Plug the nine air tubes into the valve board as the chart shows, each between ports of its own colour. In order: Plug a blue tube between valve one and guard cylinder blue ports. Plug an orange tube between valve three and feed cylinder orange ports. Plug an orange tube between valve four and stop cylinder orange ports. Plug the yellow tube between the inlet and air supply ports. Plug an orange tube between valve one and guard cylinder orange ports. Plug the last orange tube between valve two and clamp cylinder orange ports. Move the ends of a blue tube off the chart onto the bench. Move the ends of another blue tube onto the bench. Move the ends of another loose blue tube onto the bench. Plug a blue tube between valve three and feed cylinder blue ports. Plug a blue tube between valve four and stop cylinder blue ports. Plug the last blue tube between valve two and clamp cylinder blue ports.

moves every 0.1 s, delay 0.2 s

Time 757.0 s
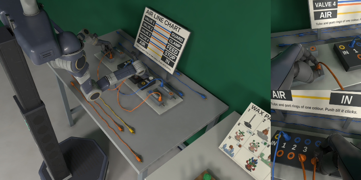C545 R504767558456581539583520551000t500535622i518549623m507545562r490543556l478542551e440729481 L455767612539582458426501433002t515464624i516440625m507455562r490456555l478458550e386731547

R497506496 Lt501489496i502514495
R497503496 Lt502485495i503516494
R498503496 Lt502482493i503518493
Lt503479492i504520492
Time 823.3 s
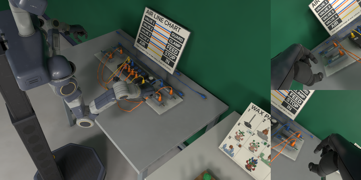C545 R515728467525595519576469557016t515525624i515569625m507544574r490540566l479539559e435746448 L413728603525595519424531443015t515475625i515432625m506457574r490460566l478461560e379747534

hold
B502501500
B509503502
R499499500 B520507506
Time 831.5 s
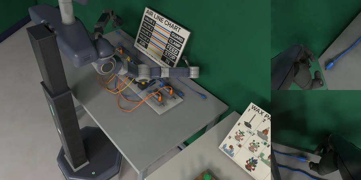C545 R584771568460577549578500563012t515527625i515565625m507544574r490540566l479539560e509730516 L464771716478593529421501439015t517474607i517432608m507457574r490460567l479461560e431732614

hold
hold
hold
hold
R497504502 L499505499501499500500
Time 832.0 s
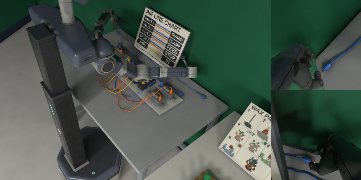C545 R583771570460577550578500563012t515527625i515565625m507544574r490540566l479539560e508730516 L465773716479594527421500439015t517474607i517432608m507457574r490460567l479461560e431731615

R494510505 L499512498
R491514508501501500500 L500519498500499500500
R490516509 L500521499500499500500
R491515508 L499518499501499500500
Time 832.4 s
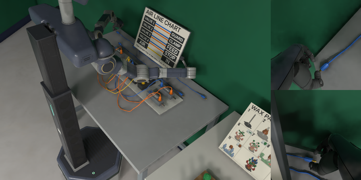C545 R581774572460577550578500563012t515527625i515565625m507544574r490540566l479539560e507731517 L465776716479594527422500438015t517474607i517432608m507457574r490460567l479461560e430732614

R493510506 L499513498501499500500
R495506504 L499508498
R497504502 L499504499
L499502499
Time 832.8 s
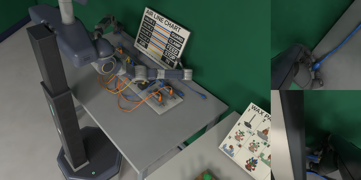C545 R578780575460576551578500562012t515527625i515565625m507544574r490540566l479539560e504733518 L465784716478594527423500437015t517474607i517432608m507457574r490460567l479461560e429733614

hold
Rt499500499
Rt498500499
Rt498505500i500497501 Lt501495499i501504500
Rt499504500 Li501505500
Rt499505500i501496500
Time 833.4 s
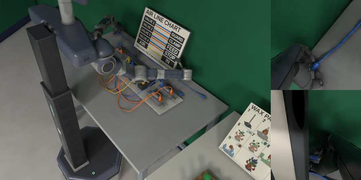C545 R578781576460576551578499562012t516527624i515565625m507544574r490540566l479539560e504733518 L465785716478594527423501437014t517474607i517432608m507457574r490460567l479461560e429733614

Rt499505500i501494500 Lt500498500i500504500
Li500504501
Rt499505500 Lt500499501i500504501
Rt499510497i501490496m500500499r500500499l500500499 Lt500498500
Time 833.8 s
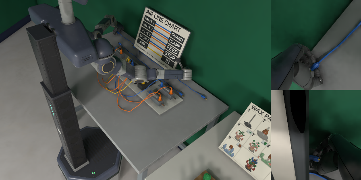C545 R578780576460576551578499562006t516532624i516561626m507544574r490540566l479539560e504733518 L465785716478594527423501437007t518469606i518437607m507457574r490460567l479461560e429733614

Rt500518493i503481492m500500497r500500497l500500497 Li500500501
Rt500516494i503483493l501500497 Lt500495497i501506497m499500499r500500498l500499499
Ri503485495m500500497r500500497 Lt501489494i502511494m500500497r500500497l500500497
Rt500517494i503484494m500500497r500500497l501501498 Lt502487493i503513492
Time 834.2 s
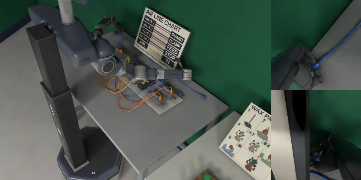C545 R578781576460576551578499562003t517534625i516558625m507544573r490540565l479539559e504733518 L465785716478594527423501437004t518468607i518440608m507457574r490460567l479461560e429733614

Rt500518494i503483494m500500497l501500498 Lt501490496i502510495m500500497r500500497l501500497
R498498500t500517494m500500497r500500497l500500498e502494501 L499496499m500500497r500500497l501499497e502494501
R498490500i502484494m500500497r500500497l500500498e502486501 L500490498t501492497i500509496m500500497r500500497e502487501
R499481499t500514496i500485495m500500497l500500498e502479501 L500480499t501495498i501507497m500500497r500500497l500500498e501479502
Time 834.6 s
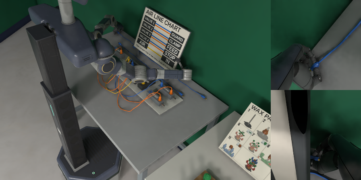C545 R578781576460576551578499562002t517534624i517558626m507544569r490540561l479540556e504733518 L465785716478594527423501437001t518465605i520441607m507457571r490460563l479461557e429733614

R499474498t501508498i498491497m500500497r500501497l500501498e502476501 L499473499t500499500i500504499m500500497r500500497l500500498e501476502
R498471498t502505499i499494498r500501499e502477501 L499471498t500500499i500503499m500500497e501476502
R498474498t502504499r499502500e502477500 L499474498t500499499i500502499m500499498r500499499l500499499e501477502
R499478499i501495498m500500501l500500501e503477499 L499477499t500499499m500499500r499498500l500499500e500476502
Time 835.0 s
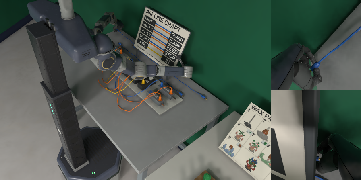C545 R578772576460576551578500562003t515534624i516558626m507544565r490540558l479540553e504724519 L465776716478594527423500437002t518466606i518441608m506457567r490460559l479460553e429723614

R500482499m500500502r500501502e504476498 L500481499l500499501e500476503
R500488499m500500503l500500502e505479498 L500488499m500500502r500499501e499480503
Re504490499 L499495499r500500501l500500501e500490503
Rt500506498i501494498
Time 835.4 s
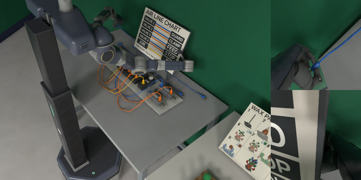C545 R578763576460577551578500562003t517533625i516559626m507544566r490542559l478541553e504714518 L465767716478594527423500437003t518467606i518441608m506456566r490458559l479459553e429714614

Rt500507498i501493498l501500500
Rm500500499r500500499l501500499
Rt500508498i501492498
Rm500500498r499500498l500500498
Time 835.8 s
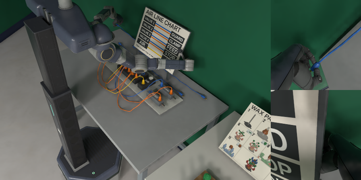C545 R578763576460576551578500562003t516533624i516559626m507544567r490542560l478541554e504714518 L465766716478594527423500437003t518467606i518441608m506456567r490459560l478459554e429714614

R501498495 L502498495
R505498490t500507498 L507497491499500499500
R512496482501500499500t500506498i501493498 L516496484498500497500
R519495474i501494498 L524494477498500496500
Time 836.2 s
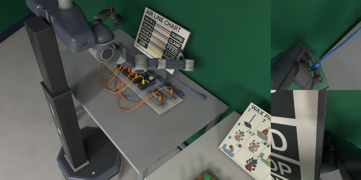C545 R578762576460577551578500562003t516534624i516559626m507544566r490542558l479541553e504714518 L465766715478594527423500437003t518467606i518441608m506456567r490459560l478459554e430714614

R523494470502500499500m500500501r500500501l500500501 L529493472498500495500
R524493468502500498500 L531493469497500495500
R524493467i501493498 L532494469496501495500
R523493468501500498500t501507498l501500500 L531494470497501495500
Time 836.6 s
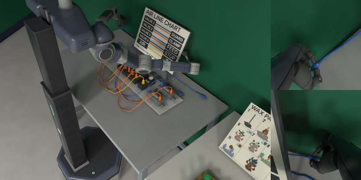C545 R587761564461576552578497562003t516533624i516559626m507544566r490541558l478541553e514709510 L477764704485596524423503437003t518467606i518441608m506456567r490459560l478459554e433718605

R521491471501500497500t501508498i501492498m499500499 L528492474497500494500
R517489475499501495500r500501499 L525490477497501493500
R512487483498502492500i501491497l500500499 L517488485498502492500
R504485494497502490500t500506499i501493498 L508486494499502492500
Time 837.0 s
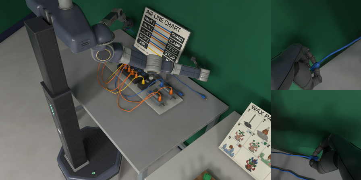C545 R597758552463576553578494562003t516534624i516559626m507544566r490541559l478541553e523700500 L489762693492598519423506437003t518467606i518441608m506456567r490459560l478459554e436720600

R499483499496503490500i501494498 L503485499499502491500
R498481502495504488500t500507498i501494498l501500500 L502483501499502490500m500500501
R498478503495505485500i501493498 L501479501499503488500l501500501
R498475503494505483500t501508498 L502477501499504487500
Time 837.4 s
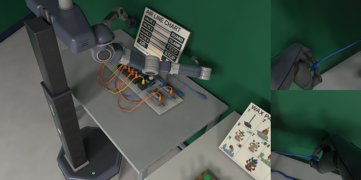C545 R601752547476583550579486560003t516533625i516558626m506544565r490542558l478541552e518706505 L495756689504598517422514439003t518467606i518441608m506456567r490459560l478459554e436721598

R498475503494505483500 L502477502499503487500
R499476504494505483500t501509498i502491497m500500499e480511514 L502476503500503487500
R499476504494505483500t500507498i501492497r500500499l500501499 L502477502500503487500e503496504
R499476504494505483500t500504498i501495498l500501500 L502477502499503487500
